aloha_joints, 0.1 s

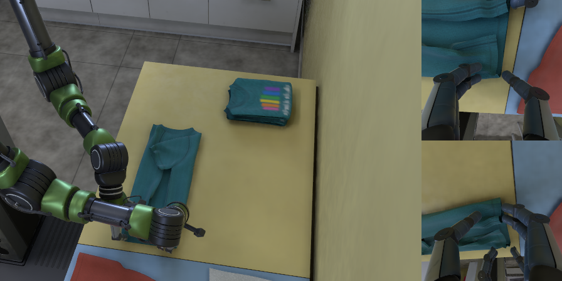R joints 7 20 72 44 -97 100, 567 -193 792, -15 9 -98, -17 -98 -6, 35, tips 0 -27 146, 12 25 147, -12 26 147. L joints -46 14 84 24 -64 129, 440 -191 801, 15 0 -99, 0 -100 0, 35, tips 0 27 146, 12 -26 147, -12 -25 147. Torso joints 627. Base. Camera 777 -811 1994, -10 63 -77, 99 16 0
[-0.809, 0.241, 1.464, 0.412, -1.116, 2.256, 0.28, 0.000, 0.027, 0.146, 0.012, -0.026, 0.147, -0.012, -0.025, 0.147, 0.120, 0.358, 1.256, 0.776, -1.688, 1.746, 0.28, 0.000, -0.027, 0.146, 0.012, 0.025, 0.147, -0.012, 0.026, 0.147, 0.627, 0.000, 0.000, 0.000]

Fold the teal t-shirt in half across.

[-0.810, 0.241, 1.434, 0.419, -1.087, 2.243, 0.28, 0.000, 0.027, 0.145, 0.012, -0.026, 0.147, -0.012, -0.026, 0.147, 0.119, 0.360, 1.245, 0.775, -1.681, 1.740, 0.28, 0.000, -0.026, 0.146, 0.012, 0.026, 0.147, -0.012, 0.026, 0.147, 0.628, 0.000, 0.000, 0.000]
